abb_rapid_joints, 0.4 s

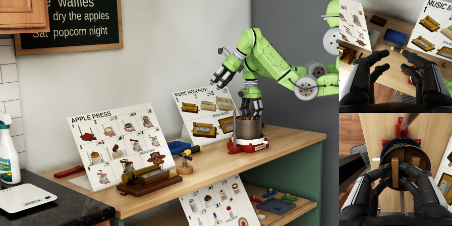R joints -36 12 69 25 50 -135 98, 495 100 155, -1 -1 -100, 98 -21 0, 7, tips 18 -12 146, 18 12 145, -18 11 147, -18 -12 146. L joints 12 -18 87 71 48 -126 129, 574 285 335, 62 7 -78, 9 -100 -1, 27, tips 18 22 146, 18 -21 146, -18 -21 146, -18 21 147. Torso joints 808. Base. Camera -361 2073 592, 55 -82 -19, -83 -55 -4
T_ROB_R: MoveAbsJ [-35.8,11.9,69.3,24.6,50.0,-134.8,97.9], vmax, fine, tool0;
T_ROB_R: g_MoveTo 7.1;
T_ROB_R: Set_thumb [18.4,-11.6,145.7];
T_ROB_R: Set_index [18.4,11.5,145.4];
T_ROB_R: Set_middle [-18.4,11.2,146.6];
T_ROB_R: Set_ring [-18.4,-12.0,146.4];
T_ROB_L: MoveAbsJ [11.6,-18.4,86.6,71.1,47.6,-125.8,129.5], vmax, fine, tool0;
T_ROB_L: g_MoveTo 26.8;
T_ROB_L: Set_thumb [18.5,21.6,146.1];
T_ROB_L: Set_index [18.4,-21.1,146.4];
T_ROB_L: Set_middle [-18.4,-21.3,146.5];
T_ROB_L: Set_ring [-18.4,21.3,146.9];
Set_torso [808.1];
Set_base [0.0,0.0,0.0];

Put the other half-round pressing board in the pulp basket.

T_ROB_R: MoveAbsJ [-35.9,11.7,68.9,24.9,49.5,-134.3,97.7], vmax, fine, tool0;
T_ROB_R: g_MoveTo 0.0;
T_ROB_R: Set_thumb [18.4,13.5,131.6];
T_ROB_R: Set_index [18.4,-24.3,120.6];
T_ROB_R: Set_middle [-18.4,-26.8,121.7];
T_ROB_R: Set_ring [-18.4,25.0,123.4];
T_ROB_L: g_MoveTo 26.5;
T_ROB_L: Set_thumb [18.5,22.1,146.0];
T_ROB_L: Set_index [18.4,-21.4,146.6];
T_ROB_L: Set_middle [-18.4,-21.6,146.6];
T_ROB_L: Set_ring [-18.4,21.7,146.5];
Set_base [0.0,-0.1,0.0];
